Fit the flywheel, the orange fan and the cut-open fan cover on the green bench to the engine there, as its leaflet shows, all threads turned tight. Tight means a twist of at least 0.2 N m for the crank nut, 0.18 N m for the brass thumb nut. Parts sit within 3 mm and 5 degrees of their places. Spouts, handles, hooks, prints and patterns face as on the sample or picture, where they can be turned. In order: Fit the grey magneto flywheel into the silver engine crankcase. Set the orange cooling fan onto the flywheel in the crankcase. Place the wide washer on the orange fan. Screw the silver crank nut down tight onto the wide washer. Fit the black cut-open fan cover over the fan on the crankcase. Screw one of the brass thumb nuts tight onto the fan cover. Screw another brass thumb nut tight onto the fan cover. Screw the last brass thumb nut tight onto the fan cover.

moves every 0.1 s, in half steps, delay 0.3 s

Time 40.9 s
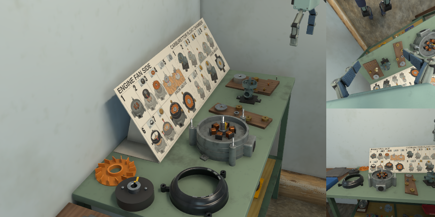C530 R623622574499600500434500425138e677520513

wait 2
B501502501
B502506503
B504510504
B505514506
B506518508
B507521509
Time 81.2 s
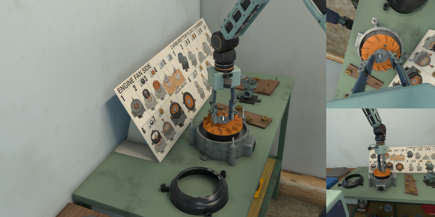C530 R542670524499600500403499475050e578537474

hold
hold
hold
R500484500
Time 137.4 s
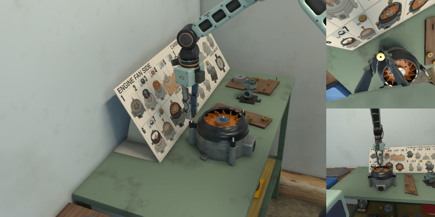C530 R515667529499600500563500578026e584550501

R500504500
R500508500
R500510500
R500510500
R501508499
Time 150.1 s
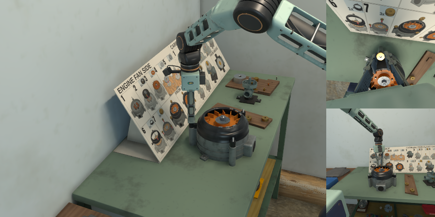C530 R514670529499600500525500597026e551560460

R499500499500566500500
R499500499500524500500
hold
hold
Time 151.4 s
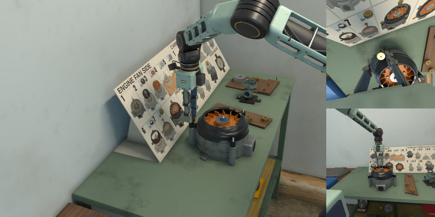C530 R514669529499600501531500595032e551560460

R501500499500392500500
R500500500500390500500
R499500501500392500500e516488523
R500500500500392500500
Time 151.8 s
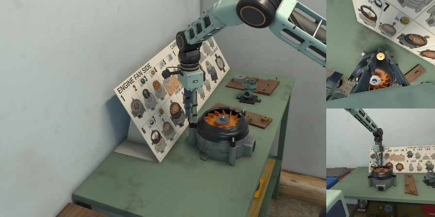C530 R514669529499600501460499592032e555556464

R500500500500390500500
R500500500500390500500
R500500500500390500500
R500500500500390500500
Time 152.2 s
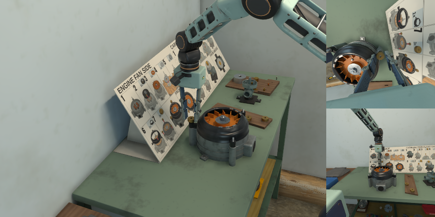C530 R514669529499600501405499533032e559553469

R500500500500392500500
R500500500500390500500
R500500500500390500500
R500500500500392500500
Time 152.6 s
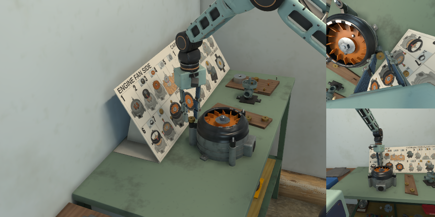C530 R514669529499600501418500443032e565550477

R500500500500390500500e518496522
R500500500500392500500
R501500499500392500500
R500500500500388500500
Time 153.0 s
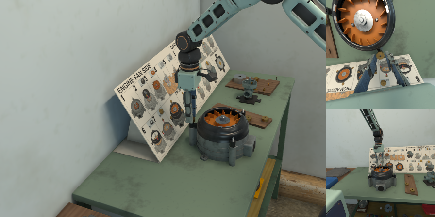C530 R514670529499600501476500403032e569549482

R500500500500390500500
R500500500500390500500
R500500500500390500500
R500500500500390500500
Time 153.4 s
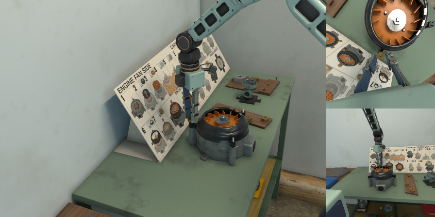C530 R514670529499600500563501423032e574548489

R500500500500390500500
R500502500500390500500
R500504500500390500500
R500504500500390500500
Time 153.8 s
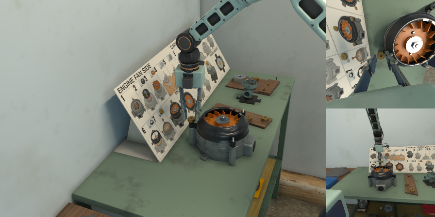C530 R514670529499600500599501484032e578549493

R500502500500398500500
R500502500500436500500
R500502500499478501500
hold
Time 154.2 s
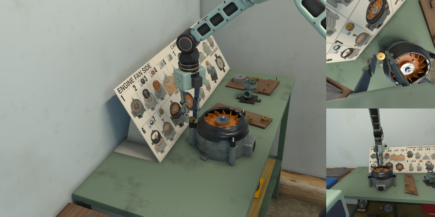C530 R514670529500600500579500561032e582551500

hold
R500500500500500500468
hold
hold
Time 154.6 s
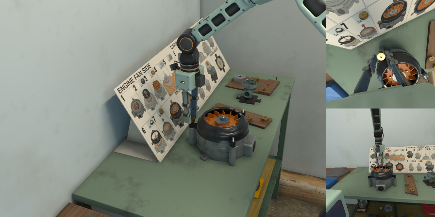C530 R514670529499600500558501581032e584552502

hold
hold
hold
R500500497500508500500
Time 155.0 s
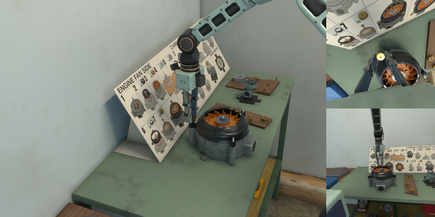C530 R515671529499600500558501582026e584552502

R500500497500546500500
R500500497500588500500e478488471
R499500499500608500500
R499500499500610500500
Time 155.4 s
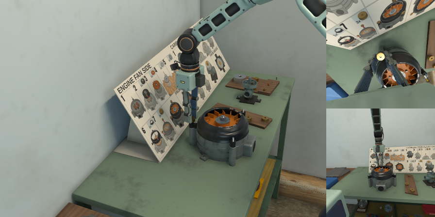C530 R515671529499600500560501580026e584552502

R499500499500612500500
R497500497500612500500
R497500497500610500500
R497500497500610500500
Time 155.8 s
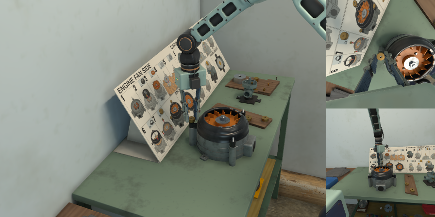C530 R515670529499600500599501510026e578550495

R497500497499612501500
R497500497499610501500
R496500498500608500500
R496500498500612500500
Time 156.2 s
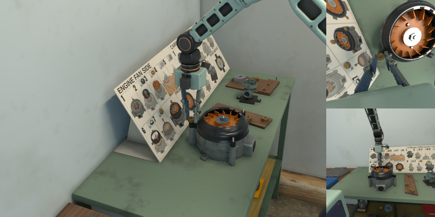C530 R515670529499600501581501441026e575549490

R496500498499612501500
R496500498499610501500
R496500498499610501500
R497500500499610501500e474508470
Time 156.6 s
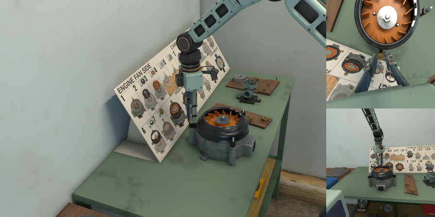C530 R515670529499600501501501400026e569549483

R497500500499610501500
R497500500499610501500
R497500500499610501500
R497500500499610501500
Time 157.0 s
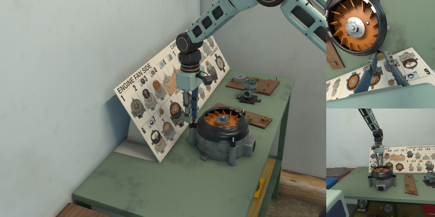C530 R515670529499600501434500424026e565550478

R499500501499610501500
R499500501499610501500
R499500501501610501500
R499500501500612500500
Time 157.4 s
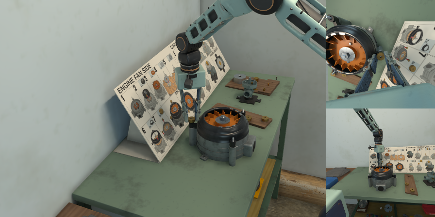C530 R515670529500600500400500497026e560552472

R499500501500610500500
R500500500500608500500
R500500500500610500500e477522470
R500500500500610500500
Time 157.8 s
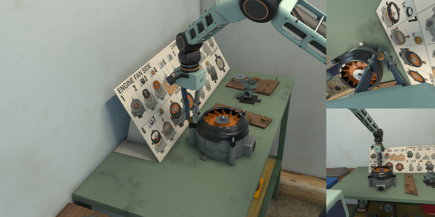C530 R514670529499600500430499572026e556555467

R500500500499610499500
R500500500499610499500
R500500500499610499500
R499500499499602499500
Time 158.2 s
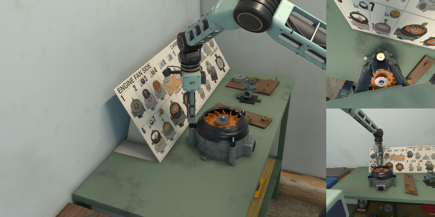C530 R514670529498600500505500600026e552559461

R499498499500562500500
R499498499500524500500
hold
hold
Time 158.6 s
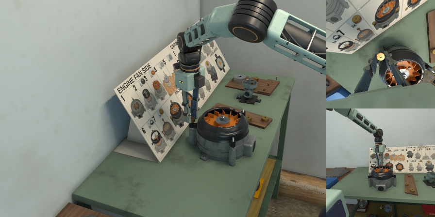C530 R514670529499600501575501566026e548564457

R499494499500498500510
R499492499500492500506
R499490499500454500500
R501498499500416500500
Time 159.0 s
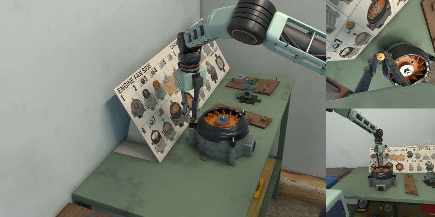C530 R514670529499600501582501557026e548565456

R501502501500396500500e514482517
R501500501500392500500
R500500500500396500500
R500500500500396500500
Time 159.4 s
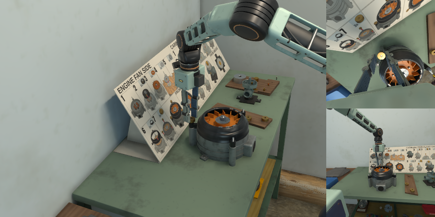C530 R514669529499600501560500580032e549562458

R501500501500394500500
R500498500500394500500
R500500500501396501500
R500500500501394501500
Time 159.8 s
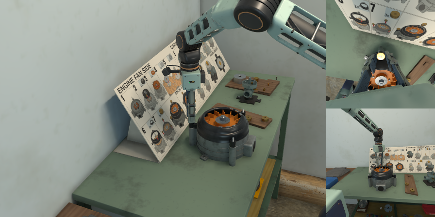C530 R514669529499600500474500597032e554557464

R501500499500394500500
R500500500500394500500e516490520
R500500500500394500500
R500500500500396500500
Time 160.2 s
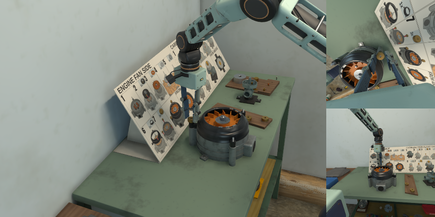C530 R514669529499600501419498559032e558554468

R500498500500394500500
R500500500500394500500
R500500500500394500500
R500500500500396500500
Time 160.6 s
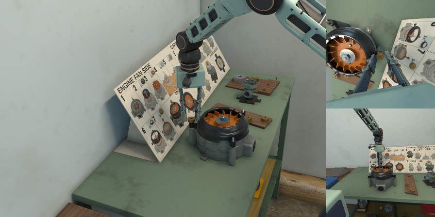C530 R514669529499600500401499483032e562551473

R500500500500396500500
R500500500500394500500
R500500500500396500500
R500500500500396500500
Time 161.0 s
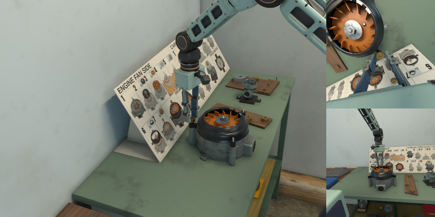C530 R514669529499600500443500418032e566549479

R500500500500394500500
R500500500500394500500
R500500500500394500500
R500500500500396500500e518500522
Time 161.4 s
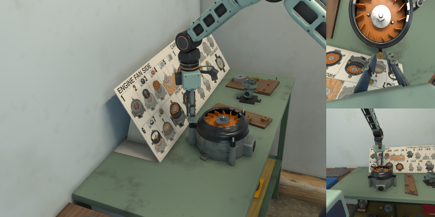C530 R514670529499600500528500404032e572549486

R500502500499396501500
R501504499499396501500
R501504501500394500500
R500502500501402501500
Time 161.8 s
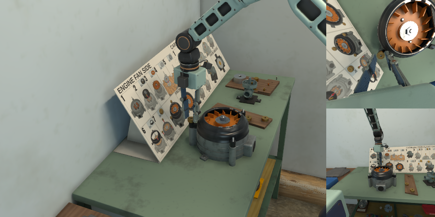C530 R514669529499600500588501453032e576549491

R499502499501438501500
R500502500500478500500
hold
hold
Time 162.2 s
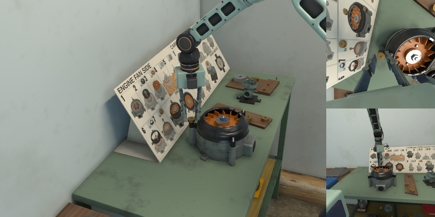C530 R515670529499600500597501524032e580550496

R500500500500502500468
hold
R499500499500500500500
hold
